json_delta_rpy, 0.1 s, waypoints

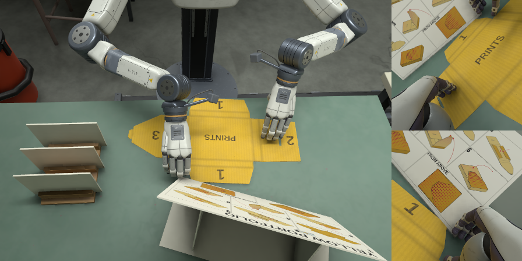R 706 -97 23, 24 0 -97, 97 3 24, 37, tips 15 18 125, 21 71 125, 4 70 125, -12 71 122, -27 73 109. L 560 171 21, -8 3 -100, -95 29 8, 96, tips 15 12 123, 21 -106 124, 4 -107 126, -13 -107 121, -28 -104 102. Camera 1067 -108 832, -50 5 -86, 5 100 3

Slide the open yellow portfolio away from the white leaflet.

{"right": {"position": {"x": -0.5, "y": -0.1, "z": -6.2}, "rotation": {"roll": -0.3, "pitch": 0.7, "yaw": 0.2}, "grip": 0.38, "thumb": {"thumb_x": 0.9, "thumb_y": 1.6, "thumb_z": -1.1}, "index": {"index_x": 0.0, "index_y": 0.1, "index_z": 0.0}, "middle": {"middle_x": 0.0, "middle_y": 2.2, "middle_z": 0.1}, "ring": {"ring_x": 0.0, "ring_y": -0.1, "ring_z": 0.0}, "little": {"little_x": 0.1, "little_y": -0.2, "little_z": 0.0}}, "left": {"position": {"x": 0.7, "y": 0.0, "z": -1.1}, "rotation": {"roll": 0.0, "pitch": 0.1, "yaw": 0.0}, "thumb": {"thumb_x": -0.1, "thumb_y": 0.3, "thumb_z": 0.5}, "index": {"index_x": 0.0, "index_y": 0.6, "index_z": -0.1}, "middle": {"middle_x": 0.1, "middle_y": 0.4, "middle_z": 0.0}, "ring": {"ring_x": 0.1, "ring_y": -0.2, "ring_z": 0.0}, "little": {"little_x": 0.1, "little_y": -0.1, "little_z": 0.1}}}
